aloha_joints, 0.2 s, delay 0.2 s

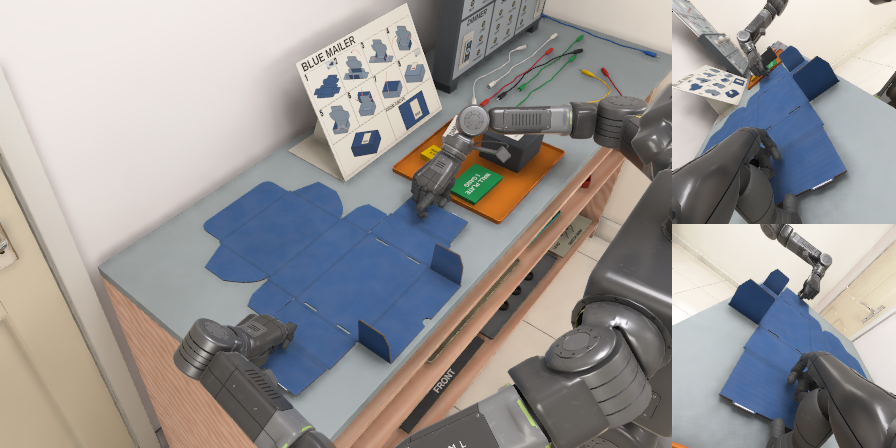R joints 69 52 -74 87 114 -59 -63, 492 -188 10, 1 13 -99, 11 98 13, 31, tips 16 14 108, 16 76 108, 6 44 74, -10 41 66, -22 39 60. L joints 51 51 -37 71 104 -87 -78, 500 322 12, 1 -14 -99, -7 99 -14, 30, tips 16 -15 108, 16 -77 108, 6 -44 75, -10 -40 66, -22 -39 60. Torso joints 251. Base. Camera 28 738 952, 45 -56 -69, -78 -63 0
[0.894, 0.883, -0.652, 1.235, 1.817, -1.514, -1.369, 0.32, 0.016, -0.015, 0.108, 0.016, -0.077, 0.108, 0.006, -0.044, 0.075, -0.010, -0.040, 0.066, -0.022, -0.039, 0.060, 1.209, 0.910, -1.291, 1.524, 1.990, -1.036, -1.095, 0.32, 0.016, 0.014, 0.108, 0.016, 0.076, 0.108, 0.006, 0.044, 0.074, -0.010, 0.041, 0.066, -0.022, 0.039, 0.060, 0.251, 0.000, 0.000, 0.000]

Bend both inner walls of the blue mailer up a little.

[0.940, 0.877, -0.647, 1.338, 1.817, -1.525, -1.234, 0.16, 0.016, -0.020, 0.105, 0.016, -0.076, 0.108, 0.006, -0.043, 0.075, -0.010, -0.040, 0.066, -0.022, -0.039, 0.060, 1.297, 0.879, -1.308, 1.577, 1.976, -1.046, -0.970, 0.17, 0.016, 0.019, 0.105, 0.016, 0.076, 0.108, 0.006, 0.044, 0.075, -0.010, 0.041, 0.066, -0.021, 0.039, 0.059, 0.252, 0.000, 0.000, 0.000]
